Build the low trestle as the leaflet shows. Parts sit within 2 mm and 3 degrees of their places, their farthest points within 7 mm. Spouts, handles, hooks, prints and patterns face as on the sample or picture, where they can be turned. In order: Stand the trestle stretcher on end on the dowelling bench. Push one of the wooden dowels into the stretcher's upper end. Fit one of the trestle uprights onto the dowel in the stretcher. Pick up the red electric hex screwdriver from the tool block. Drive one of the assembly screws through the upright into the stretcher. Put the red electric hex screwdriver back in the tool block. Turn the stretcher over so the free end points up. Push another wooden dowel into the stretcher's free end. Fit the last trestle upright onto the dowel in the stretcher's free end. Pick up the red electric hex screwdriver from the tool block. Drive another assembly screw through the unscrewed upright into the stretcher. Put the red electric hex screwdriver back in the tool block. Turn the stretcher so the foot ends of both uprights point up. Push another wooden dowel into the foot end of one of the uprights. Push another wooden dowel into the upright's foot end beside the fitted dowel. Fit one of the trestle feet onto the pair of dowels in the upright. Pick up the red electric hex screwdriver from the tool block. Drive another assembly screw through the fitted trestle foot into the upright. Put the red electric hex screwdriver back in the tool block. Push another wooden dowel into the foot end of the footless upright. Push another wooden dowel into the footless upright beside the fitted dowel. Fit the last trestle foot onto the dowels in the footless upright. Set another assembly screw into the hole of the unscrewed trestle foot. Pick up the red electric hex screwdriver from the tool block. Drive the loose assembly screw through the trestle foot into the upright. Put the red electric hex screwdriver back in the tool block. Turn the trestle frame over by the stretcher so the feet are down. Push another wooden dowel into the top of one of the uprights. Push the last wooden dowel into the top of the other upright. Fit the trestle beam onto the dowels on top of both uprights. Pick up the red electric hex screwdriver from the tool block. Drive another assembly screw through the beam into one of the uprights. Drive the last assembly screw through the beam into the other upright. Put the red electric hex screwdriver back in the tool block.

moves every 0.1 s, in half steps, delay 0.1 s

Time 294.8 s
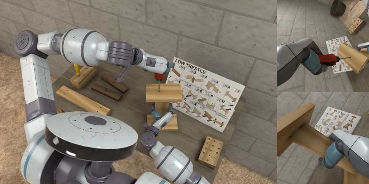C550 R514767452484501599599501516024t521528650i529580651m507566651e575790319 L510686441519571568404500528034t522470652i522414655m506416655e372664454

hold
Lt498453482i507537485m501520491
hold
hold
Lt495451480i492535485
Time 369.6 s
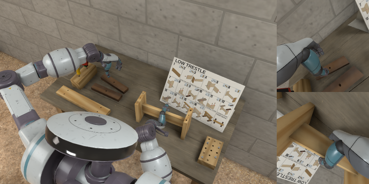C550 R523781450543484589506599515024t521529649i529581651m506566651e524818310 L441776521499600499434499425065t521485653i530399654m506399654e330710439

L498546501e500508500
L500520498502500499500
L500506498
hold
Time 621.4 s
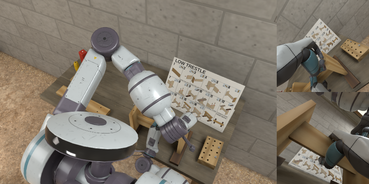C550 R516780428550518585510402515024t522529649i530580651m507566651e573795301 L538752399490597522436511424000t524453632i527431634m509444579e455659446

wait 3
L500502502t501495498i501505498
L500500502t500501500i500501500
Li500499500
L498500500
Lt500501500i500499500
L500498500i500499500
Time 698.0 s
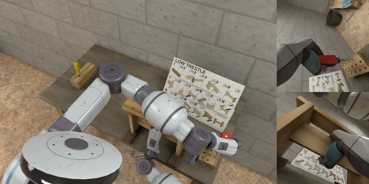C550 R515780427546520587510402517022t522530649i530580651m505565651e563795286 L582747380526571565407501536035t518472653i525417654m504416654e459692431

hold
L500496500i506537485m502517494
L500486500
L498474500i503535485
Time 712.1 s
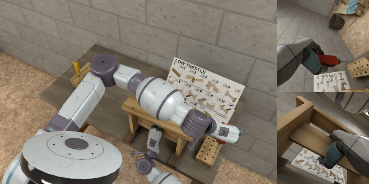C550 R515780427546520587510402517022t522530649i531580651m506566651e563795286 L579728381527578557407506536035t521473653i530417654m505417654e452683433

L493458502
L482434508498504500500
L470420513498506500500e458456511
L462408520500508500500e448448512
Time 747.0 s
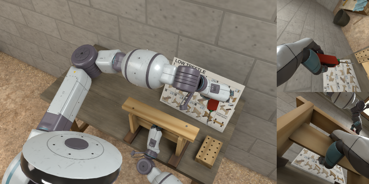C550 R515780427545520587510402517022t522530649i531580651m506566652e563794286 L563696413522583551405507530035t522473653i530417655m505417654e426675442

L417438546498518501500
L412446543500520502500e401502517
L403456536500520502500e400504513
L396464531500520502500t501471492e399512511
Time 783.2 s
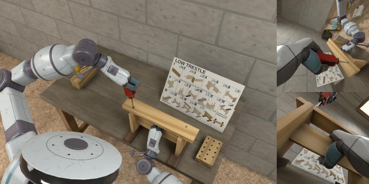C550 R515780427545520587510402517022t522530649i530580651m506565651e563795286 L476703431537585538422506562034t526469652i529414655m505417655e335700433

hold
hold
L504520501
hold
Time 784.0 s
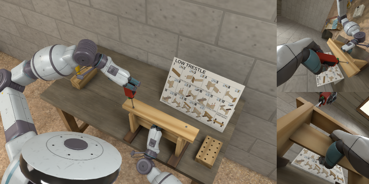C550 R515780427545520587510402517022t522530649i530580651m506565651e563795286 L476703431537585538421506562034t526469652i529414655m505417655e335700433

hold
L504524501
hold
L502524499
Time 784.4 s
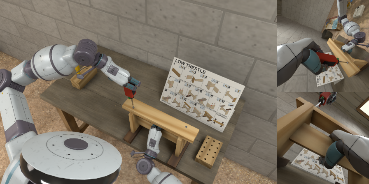C550 R515780427545520587510402517022t522530649i530580651m506565651e563795286 L476703431537585538421506561034t526469652i529413655m505417655e335700433

hold
hold
hold
hold
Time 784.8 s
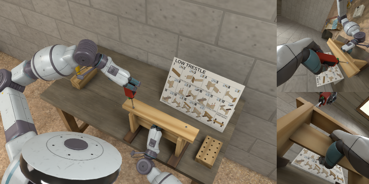C550 R515780427545520587510402517022t521530649i530580651m506565651e563795286 L476703431536585538421506561034t526469652i529413655m505417655e335700433

hold
hold
hold
hold
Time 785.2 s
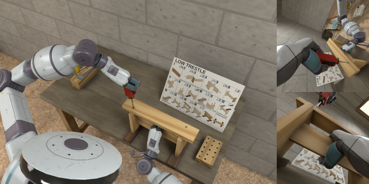C550 R515780427545520587510402517022t521530649i530580651m506565651e563795286 L476703431536585538421506561034t526469652i529413655m505417655e335701433

hold
hold
hold
hold
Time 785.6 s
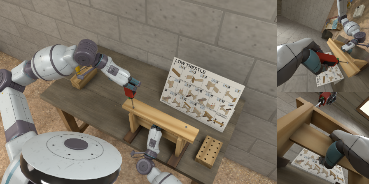C550 R515780427545520587510402517022t521530649i530580651m506565651e563795286 L476703431536585538421506561034t526469652i529413655m505417655e335700433

hold
hold
hold
hold
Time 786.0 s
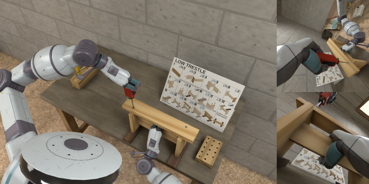C550 R515780427545520587510402517022t521530649i530580651m506565651e563795286 L476703431536585538421506561034t526469652i529413655m505417655e335700433

L503518503
L503516503
hold
L502516500
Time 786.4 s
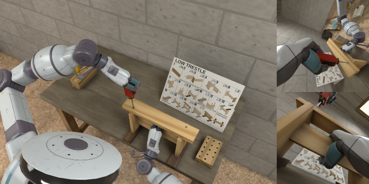C550 R515780427545520587510402517022t521530649i530580651m506565651e563795286 L476703431536585538422506562034t526469652i529413655m505417655e336701433

hold
hold
hold
hold
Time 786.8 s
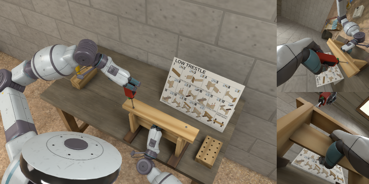C550 R515780427545520587510402517022t521530649i530580651m506565651e563795286 L476703431536585538422506562034t526469652i529413655m505417655e336701433

hold
hold
hold
hold
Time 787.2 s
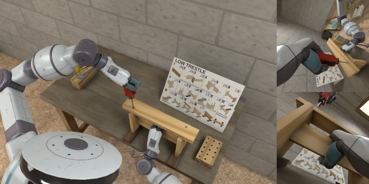C550 R515780427545520587510402517022t521530649i530580651m506565651e563795286 L476703431536585538421506562034t527469652i529413655m505417655e335701433

hold
hold
hold
hold
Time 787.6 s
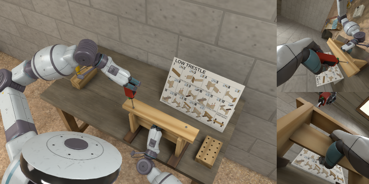C550 R515780427545520587510402517022t521530649i530580651m506565651e563795286 L476703431536585538421506561034t527469652i529413655m505417655e336700433

hold
hold
hold
hold
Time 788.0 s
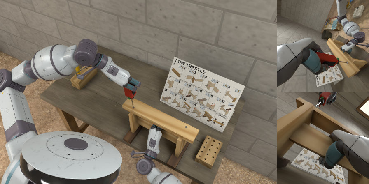C550 R515780427545520587510402517022t521530649i530580651m506565651e563795286 L476703431536585538422506562034t526469652i529413655m505417655e336701433

L502508500498500500500
L502502500500496500500
L502502499500490500500
L502502499498486500500
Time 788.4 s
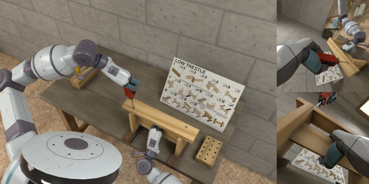C550 R515780427545520587510402517022t521530649i530580651m506565651e563795286 L476703431533585540417506556034t526469653i530414655m506417655e336700433

L502502499498486500500e499488498
L502502499500490500500t501461486
L500502498500494498500
hold
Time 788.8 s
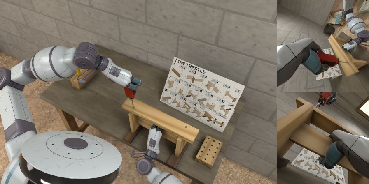C550 R515780427545520587510402517022t521530649i530580651m506565651e563794286 L476703431530585543413506549034t526469653i530414655m506417655e335698433

hold
L502502499500504500500
hold
hold
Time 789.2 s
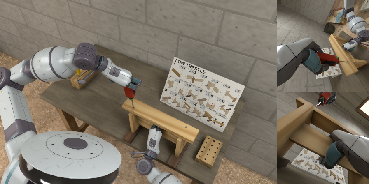C550 R515780427545520587510402517022t521530649i530580651m506565651e563794286 L476703431529585544413505548033t529469652i529413655m506418655e336698433

hold
hold
Rt504540487i500487498m501491496
hold
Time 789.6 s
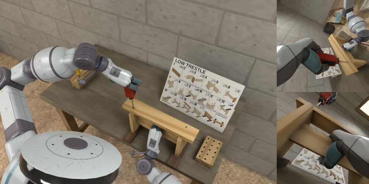C550 R515780427545520587510402517022t521530649i530580651m506565651e563794286 L476703431529585544413505549033t529469652i530413655m506418655e336698433

hold
hold
L500506500
L500510500t497461486
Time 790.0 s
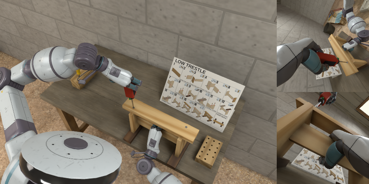C550 R515780427545520587510402517022t521530649i530581652m507565651e563794286 L476703431529585543413505549033t528469652i530413655m506418655e336698433

L502512500
Ri500485496 L502516500
hold
hold
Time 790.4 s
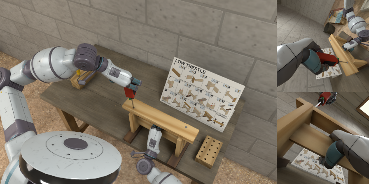C550 R515780427545520587510402517022t521530649i531580651m507565651e563794286 L476704431530585544413506549033t526469652i529414655m506417655e335698433

hold
hold
Lt501461486
hold
hold
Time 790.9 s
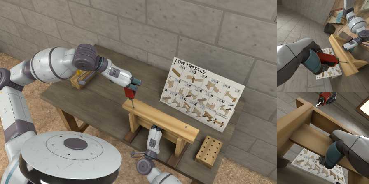C550 R515780427545520587510402517022t521530649i531580651m507565651e563794286 L476704431530585543413506549033t526469652i529413655m506417655e335698433

L502516500
hold
hold
hold
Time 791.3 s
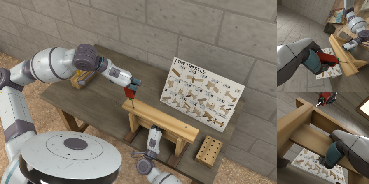C550 R515780427545520587510402517022t521530649i531580651m507565651e563794286 L476704431530585544413506549033t527469652i529413655m506417655e335698433

hold
hold
Rt505541487i499487498
hold
hold
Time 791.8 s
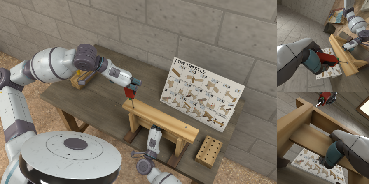C550 R515780427545520587510402517022t522530649i531581651m507565651e563794286 L476704431530585544413506549033t527469652i529413655m506417655e335698433

Ri499485496m500492497
hold
hold
L502518500
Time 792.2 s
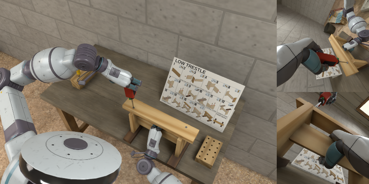C550 R515780427545520587510402517022t522530649i530580651m507565651e563794286 L476704431530585544413506549033t527469652i529413655m506417655e335698433

hold
hold
hold
hold
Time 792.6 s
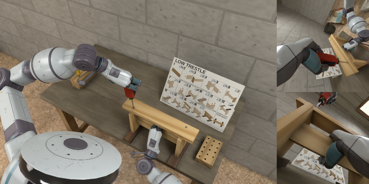C550 R515780427545520587510402517022t522530649i530580651m507565651e563794286 L476704431530585544413506548033t527469652i529413655m506417655e335698433

hold
hold
L502518500
hold
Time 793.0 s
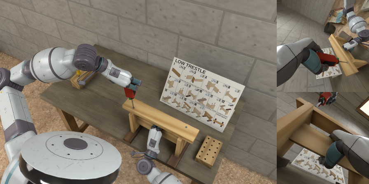C550 R515780427545520587510402517022t522530649i530580651m507565651e563794286 L476704431530585544413506548033t527469652i529413655m505417655e335698433

hold
hold
hold
hold
hold
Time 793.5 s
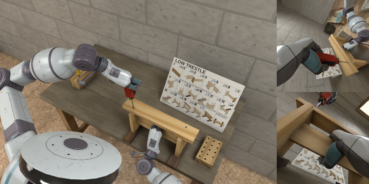C550 R515780427545520587510402517022t522530649i530580651m507565651e563794286 L476704431530585544413506548033t528469652i529413655m505417655e335698433

hold
hold
hold
hold
